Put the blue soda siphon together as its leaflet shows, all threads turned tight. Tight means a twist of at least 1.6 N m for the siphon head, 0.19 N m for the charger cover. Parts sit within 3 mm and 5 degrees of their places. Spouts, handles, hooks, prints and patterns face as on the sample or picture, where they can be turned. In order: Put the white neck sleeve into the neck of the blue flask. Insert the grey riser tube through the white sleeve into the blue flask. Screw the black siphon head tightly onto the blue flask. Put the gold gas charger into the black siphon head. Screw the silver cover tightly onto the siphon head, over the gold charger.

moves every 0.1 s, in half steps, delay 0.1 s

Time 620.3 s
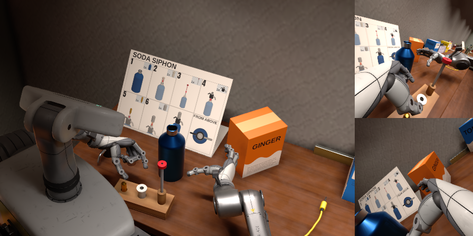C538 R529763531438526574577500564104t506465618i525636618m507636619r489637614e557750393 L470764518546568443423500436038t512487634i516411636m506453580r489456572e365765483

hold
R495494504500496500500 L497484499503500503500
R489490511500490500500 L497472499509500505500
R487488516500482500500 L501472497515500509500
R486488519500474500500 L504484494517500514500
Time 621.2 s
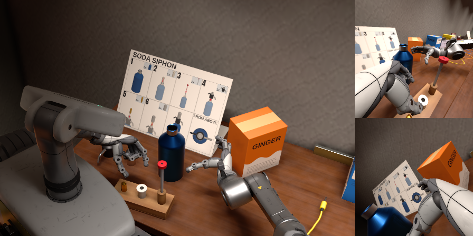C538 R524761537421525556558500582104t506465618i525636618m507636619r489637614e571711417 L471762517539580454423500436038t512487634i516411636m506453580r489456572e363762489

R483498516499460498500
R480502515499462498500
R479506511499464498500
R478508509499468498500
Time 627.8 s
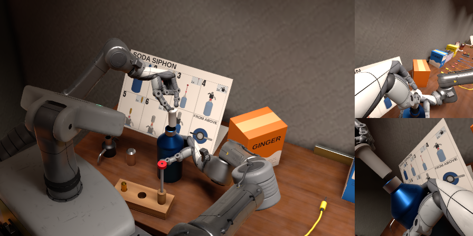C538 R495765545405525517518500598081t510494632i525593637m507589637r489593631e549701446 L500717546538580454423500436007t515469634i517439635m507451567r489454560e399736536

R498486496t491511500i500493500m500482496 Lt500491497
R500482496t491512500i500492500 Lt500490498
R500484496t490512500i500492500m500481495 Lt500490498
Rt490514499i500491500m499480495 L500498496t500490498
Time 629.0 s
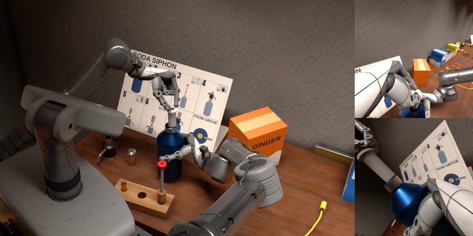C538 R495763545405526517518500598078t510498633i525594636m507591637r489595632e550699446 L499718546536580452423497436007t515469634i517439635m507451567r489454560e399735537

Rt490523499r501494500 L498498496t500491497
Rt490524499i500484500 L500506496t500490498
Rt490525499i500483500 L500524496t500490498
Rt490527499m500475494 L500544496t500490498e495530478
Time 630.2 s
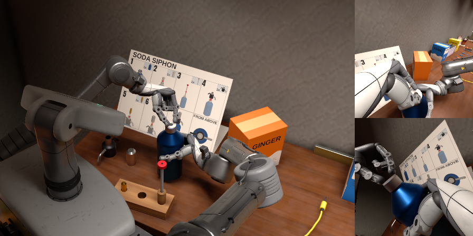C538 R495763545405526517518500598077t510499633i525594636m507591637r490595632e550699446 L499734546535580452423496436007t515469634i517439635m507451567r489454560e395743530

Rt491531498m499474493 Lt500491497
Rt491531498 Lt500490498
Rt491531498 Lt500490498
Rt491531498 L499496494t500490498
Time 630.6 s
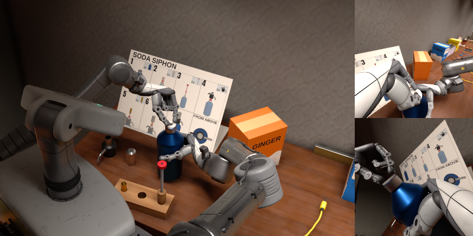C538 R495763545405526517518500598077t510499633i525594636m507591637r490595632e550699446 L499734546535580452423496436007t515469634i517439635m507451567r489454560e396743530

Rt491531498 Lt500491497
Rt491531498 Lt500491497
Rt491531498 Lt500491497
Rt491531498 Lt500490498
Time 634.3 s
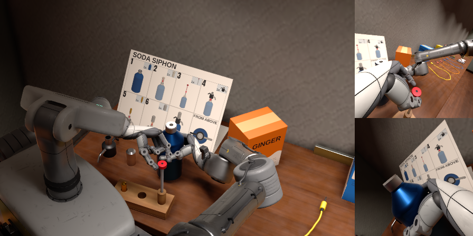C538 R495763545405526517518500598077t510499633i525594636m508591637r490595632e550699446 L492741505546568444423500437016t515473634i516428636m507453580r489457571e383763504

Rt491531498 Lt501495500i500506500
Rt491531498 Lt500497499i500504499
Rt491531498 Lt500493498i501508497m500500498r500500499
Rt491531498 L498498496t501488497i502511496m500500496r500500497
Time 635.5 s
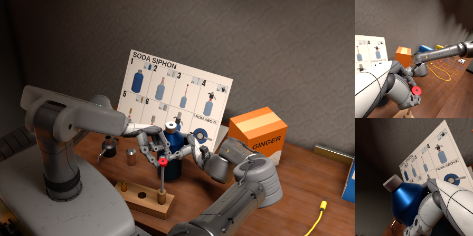C538 R495763545405526517518500598077t510499633i525594636m508591637r490595632e550699446 L492737505546568444423500437012t515470634i517432635m507453571r489456563e386760509

Rt491531498 L500416496t501488497m500499497r500499498e545460565
R500496496t491531498 L500402500500496500500t501488497r500499499e550446577
R498496496501500497500t491531498 L502392504500490500500t501488497r500499499e556436580
Rt491531498 L503390516500482500500t501488497e553426579
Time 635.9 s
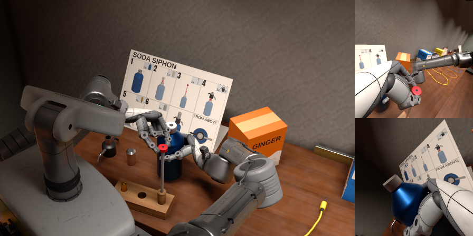C538 R495763545405526517518500598077t510499633i525594636m508591637r490595632e550699446 L492722506547568444423500436012t515470634i517432636m507452568r489454561e392754519

Rt491531498 L503396533500472500500t501488497e547418574
Rt491531498 L506404550500466500500e539416566
Rt491531498 L507408558500462500500e528410562
Rt491531498 L508412564500462500500e502394560
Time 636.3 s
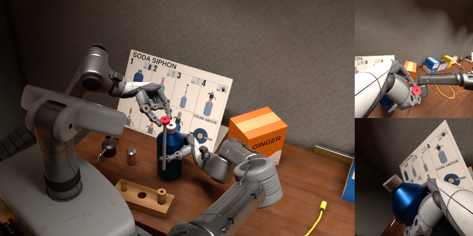C538 R494763545405526517518499598077t510499633i525594636m508591637r490595632e550699446 L493699515558568455439500421012t515470634i517432636m507452568r489454560e403733538

Rt491531498 L510416570502462499500e488392553
Rt491531498 L510426574502462499500e479394542
Rt491531498 L510436580502460499500e489414531
Rt491531498m498475494 L511456576500464500500e497442519
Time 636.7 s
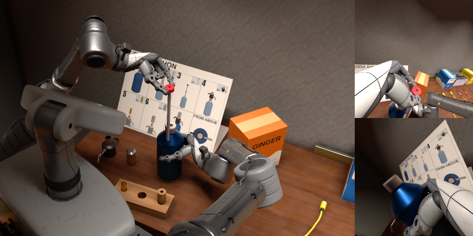C538 R494763545405526517518499598077t510499633i525594636m508591637r490595632e550699446 L496683531567568472462500407012t515470634i517432636m507452568r489454560e400711548

Rt491531498 L510478563500470500500
Rt491531498 L508500544502478499500
R500496496t491531498 L503518523502486499500
Rt491531498 L501522506
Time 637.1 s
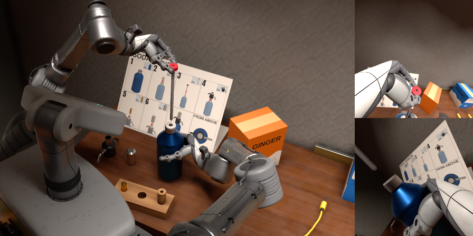C538 R495763545405526517518499598077t510499633i525594636m507591637r490595632e550699446 L498680545572568485480500402012t515470634i517432636m507452568r489454560e400707549

Rt491531498 L501512497
Rt491531498
Rt491531498
Rt491531498
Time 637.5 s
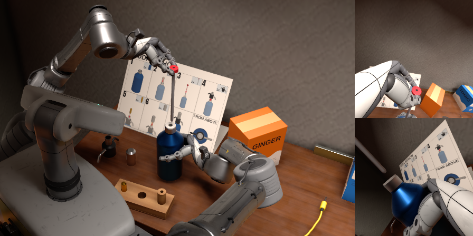C538 R494763545405526517518499598077t510499633i525594636m507591637r490595632e550699446 L498682545572568487482500402012t515470634i517432636m507452568r489454560e399708548

Rt491531498
Rt491531498 L496498495
Rt491531498 L490502496
Rt491531498 L486508497499500498500
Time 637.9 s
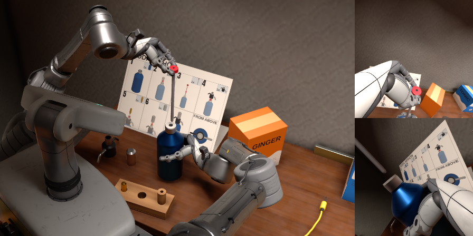C538 R495763545405526517518499598077t510499633i525594636m507591637r490595632e550699446 L497683545572568487482500402012t515470634i517432636m507452568r489454560e398709548

Rt491531498 L490512496
Rt491531498 L496514495
Rt491531498 L500514496
Rt491531498 L500522496
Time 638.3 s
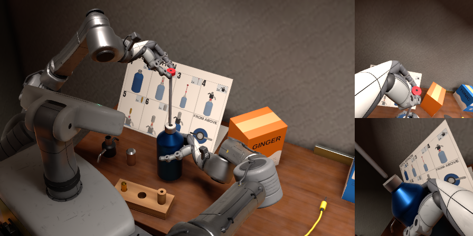C538 R494763545405526517518499598077t510499633i525594636m507591637r490595632e550699446 L496685545572568486482500402012t515470634i517432636m507452568r489454560e396711547

Rt491531498 L499542494e488540483
Rt491531498 L499562494e481556476
Rt491531498 L500580496e471564469
Rt491531498 L498590496e465566463
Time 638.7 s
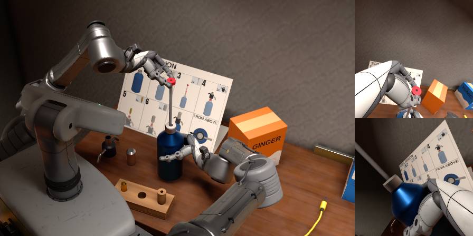C538 R495763545405526517518499598077t510499633i525594636m507591637r490595632e550699446 L496698545572568486482500402012t515470634i517432635m507452568r489454560e391721542

Rt491531498 L498594494e463566459
Rt491531498 L499596494e465566454
Rt491531498 L499594494e467562453
Rt491531498 L499592494
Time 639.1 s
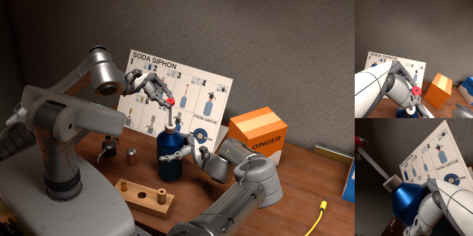C538 R495763545405526517518499598077t510499633i525594636m507591637r490595632e550699446 L496718545572568486481500402012t515470634i517432636m507452568r489454560e384734533

Rt491531498 L499586494
Rt491531498 L500576496
Rt491531498 L500550496
Rt491531498 L500524496
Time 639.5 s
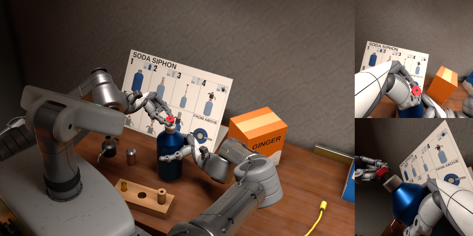C538 R495763545405526517518499598077t510499633i525594636m507591637r490595632e550699446 L496734545572568486481500402012t515470634i517432636m507452568r489454560e378742526

Rt491531498
Rt491531498
Rt490531498 L498496496
Rt490531498
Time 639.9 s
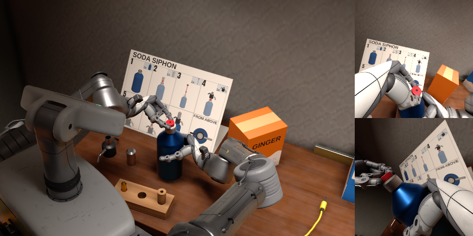C538 R495763545405526517518499598077t510499633i525594636m507591637r490595632e550699446 L496735545572568486482500402012t515470634i517432636m507452568r489454560e378742525

Rt490531498 Lt501491498i501509498
Rt490531498m500474493 Lt500497499i500503499
Rt490531498 L498494496t500501500i500500499
Rt490531498 L497482497i500499500e505498502
Rt491531498 L492468497
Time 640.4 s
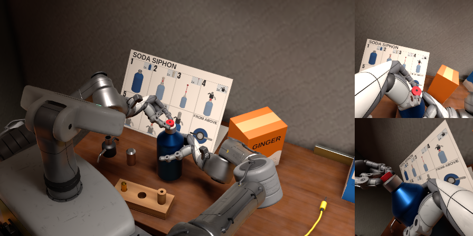C538 R495763545405526517518499598077t510499633i525594636m508591637r490595632e550699446 L496734545572568486482500402014t515472634i517431635m507452568r489454560e378742525

Rt491531498 L484458498502494504500t500501500i500499500
Rt491531498 L475458502501488508500t499503500i500498500
Rt491531498 L470474506503482512500t499506500i500493500m500501503r500501503
Rt491531498 L465494509503476516500t499508500i500490500m500501507r500502506
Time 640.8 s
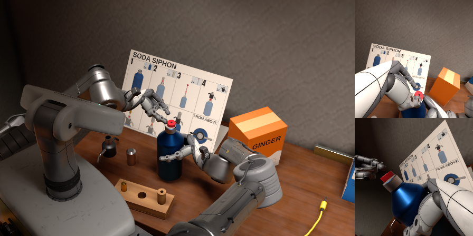C538 R495763545405526517518499598077t510499633i525594636m508591637r490595632e550699446 L492727546571570491487500401017t515474634i517428636m507452568r489454560e378736530

Rt491531498 L461512510502470519500t499508500i500489500m500502508r500503507
Rt491531498 L458522514500468522500m500500507r500501506
Rt491531498 L456530514499468522500t500502500m499500505r500500505e502468521
Rt491531498 L455530517497468523500e492444532
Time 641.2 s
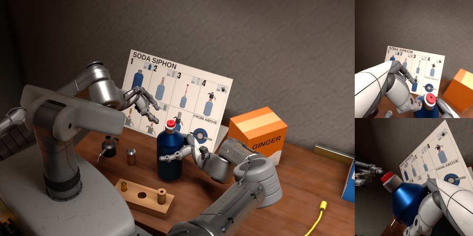C538 R495763545405526517518499598077t510499633i525594636m508591637r490595632e550699446 L484731550562579505508500400031t513482634i517417636m507453578r489457568e379732533

Rt491531498 L455530517496468521500m500500502e491432534
Rt491531498 L455528517496468521500r500500501e494430533
Rt491531498 L455530517494468522500e502436530
Rt491531498 L455528517492468521500e505440526
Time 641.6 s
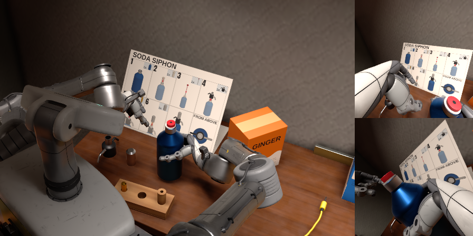C538 R495763545405526517518499598077t510499633i525594636m508591637r490595632e550699446 L475737554549586514527500404031t513482634i517416636m507453580r489456571e377721538

Rt491531498m499475494 L455530517492468521500e506448524
Rt491531498 L456530519491468519500e509450520
Rt491531498 L456530519491470519500e510454518
Rt491531498 L456530519488468518500e513456516
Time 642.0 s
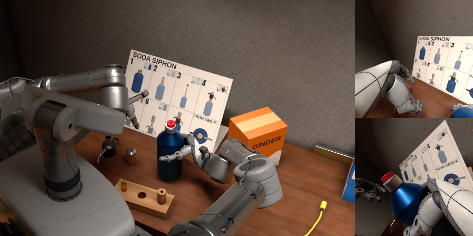C538 R495764545405526517518500598077t510499633i525594636m508591637r490595632e550699446 L466744558533593518548499412031t513482634i517416636m507453580r489456571e378710542

Rt491531498 L456530519488468518500e513462514
Rt491531498 L456530519488468518500e510464513
Rt491531498 L456530519486470517500e511468511
Rt491531498 L457530521485470515500e510472509
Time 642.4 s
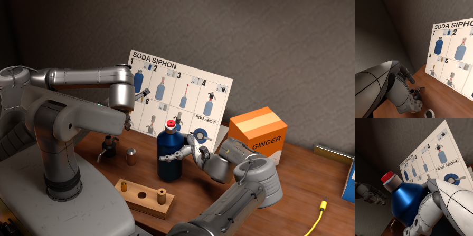C538 R495763545405526517518499598077t510499633i525594636m508591637r490595632e550699446 L455752563516598515569500427031t513482634i517416636m507453580r489456571e379699545

Rt491531498 L458532520484468513500e512480508
Rt491531498 L462534518484468513500e514488507
Rt491531498 L469542513485470511500e518494507
Rt491531498 L476548510487474510500e521494508
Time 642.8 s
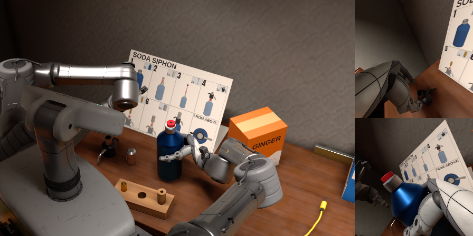C538 R495763545405526517518499598077t510499633i525594636m508591637r490595632e550699446 L447759567505600507582500443031t513482634i517416636m507453580r489456571e381696546

Rt491531498 L485546506490482507500e523498508
Rt491531498 L492536501e522498506
Rt491531498 L497520497498498501500e512500503
Rt491531498
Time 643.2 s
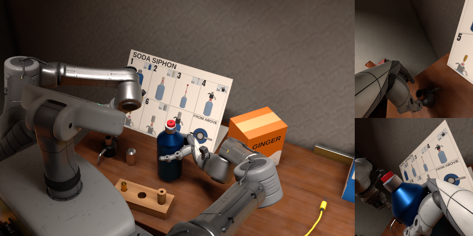C538 R495764545405526517518500598077t510499633i525594636m508591637r490595632e550699446 L443769569500600500589500454031t513482634i517416636m507453580r489456571e385695548

Rt491531498
Rt491531498
Rt491531498
Rt491531498 Lt499503500i500496500m500500504
Rt491531498 Lt498511501i503486502m499495524
